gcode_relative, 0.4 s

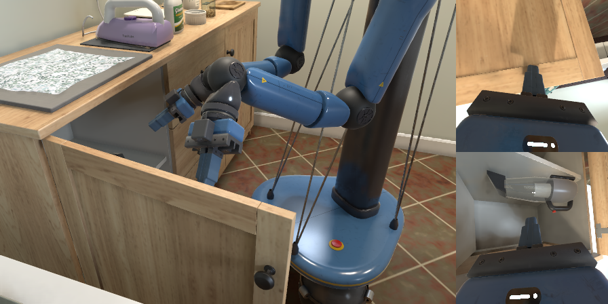R 560 -169 224, 78 -22 -58, 21 97 -8, 0. L 589 298 321, 48 60 -64, -54 78 32, 0. Camera 764 772 702, -36 -78 -52, -91 42 0

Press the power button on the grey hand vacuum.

T1 G91 G1 X87.7 Y19.0 Z-18.7 A2.6 B-3.1 C5.2 S0.0
T2 G91 G1 X33.6 Y29.0 Z-0.2 A-0.5 B-2.1 C1.9 S0.0
